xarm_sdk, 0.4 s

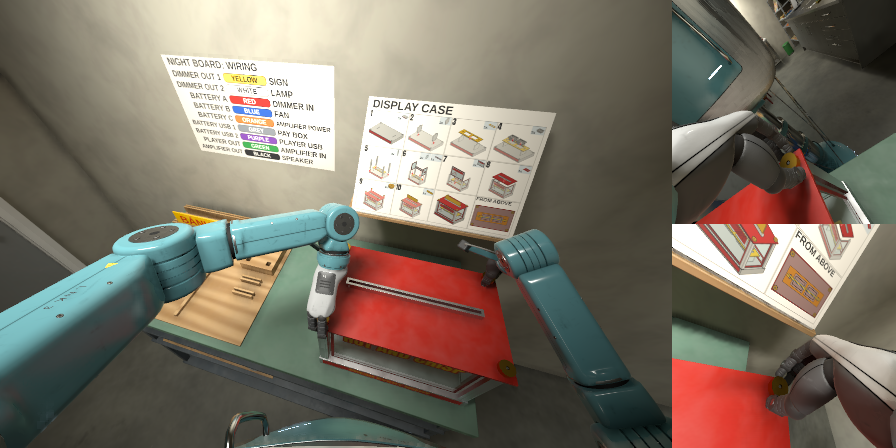R 433 -383 289, 0 0 -100, 69 -72 0, 27, tips 14 24 124, 21 67 126, 4 64 126. L 326 31 291, 0 1 -100, 99 -17 -1, 25, tips 22 -26 124, 22 -65 126, 4 -66 125. Base. Head 0 45. Camera 97 0 805, 71 0 -70, 0 -100 0
right.set_servo_cartesian([433.0, -382.6, 289.2, 180.0, 0.0, 43.8])
right.set_gripper_position(235)
right.move_thumb(14.4, 23.8, 124.4)
right.move_index(21.3, 66.6, 125.5)
right.move_middle(4.0, 64.1, 125.7)
left.set_servo_cartesian([326.2, 31.3, 291.1, -179.7, -0.3, 80.4])
left.set_gripper_position(218)
left.move_thumb(21.7, -25.7, 124.1)
left.move_index(21.9, -65.2, 125.7)
left.move_middle(3.8, -65.5, 125.1)
base.move(0.0, 0.0, 0.0)
head.move(0.1, 44.7)

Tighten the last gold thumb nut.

right.set_servo_cartesian([433.0, -382.2, 289.8, 180.2, -0.2, 86.4])
right.set_gripper_position(335)
right.move_thumb(14.7, 20.0, 124.4)
right.move_index(21.3, 71.6, 125.5)
right.move_middle(4.0, 72.1, 125.7)
left.set_servo_cartesian([325.8, 29.5, 291.0, -180.0, 0.2, 123.1])
left.set_gripper_position(324)
left.move_thumb(15.8, -21.3, 124.1)
left.move_index(20.9, -72.2, 125.5)
left.move_middle(3.8, -71.5, 125.1)
base.move(0.0, 0.1, 0.0)
head.move(0.2, 44.6)
